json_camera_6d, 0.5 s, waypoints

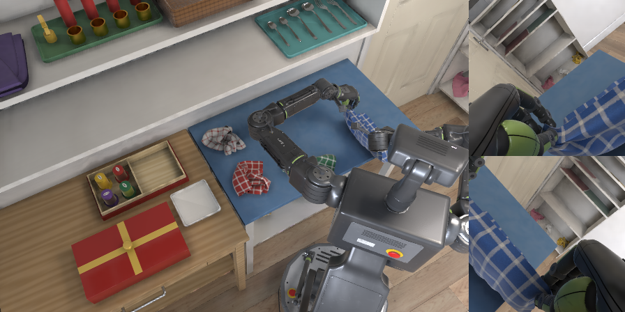R 575 -45 1518, 13 44 89, 67 -70 25, 0, tips 15 40 125, 22 51 126, 4 48 125, -12 47 122, -28 49 109. L 484 -206 1627, 24 45 86, -88 48 0, 0, tips 18 -49 122, 21 -63 125, 4 -46 125, -12 -51 121, -28 -53 110. Base. Camera 2206, -4 -54 -84
{"right": {"position": [0.575, -0.045, 1.518], "rotation": [-0.730, -0.561, 0.390, 0.670, -0.699, 0.250], "gripper": 0.000, "thumb": [0.015, 0.040, 0.125], "index": [0.022, 0.051, 0.126], "middle": [0.004, 0.048, 0.125], "ring": [-0.012, 0.047, 0.122], "little": [-0.028, 0.049, 0.109]}, "left": {"position": [0.484, -0.206, 1.627], "rotation": [0.410, 0.755, -0.512, -0.879, 0.476, -0.003], "gripper": 0.000, "thumb": [0.018, -0.049, 0.122], "index": [0.021, -0.063, 0.125], "middle": [0.004, -0.046, 0.125], "ring": [-0.012, -0.051, 0.121], "little": [-0.028, -0.053, 0.110]}, "base": [0.000, 0.000, 0.000]}

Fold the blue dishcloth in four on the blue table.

{"right": {"position": [0.543, -0.015, 1.534], "rotation": [-0.730, -0.561, 0.390, 0.678, -0.666, 0.312], "gripper": 0.000, "thumb": [0.017, 0.054, 0.120], "index": [0.020, 0.040, 0.122], "middle": [0.005, 0.046, 0.124], "ring": [-0.012, 0.048, 0.122], "little": [-0.028, 0.050, 0.109]}, "left": {"position": [0.452, -0.176, 1.643], "rotation": [0.412, 0.755, -0.511, -0.900, 0.424, -0.101], "gripper": 0.000, "thumb": [0.016, -0.054, 0.120], "index": [0.021, -0.060, 0.124], "middle": [0.004, -0.044, 0.123], "ring": [-0.012, -0.051, 0.121], "little": [-0.028, -0.053, 0.110]}, "base": [0.000, 0.000, 0.000]}
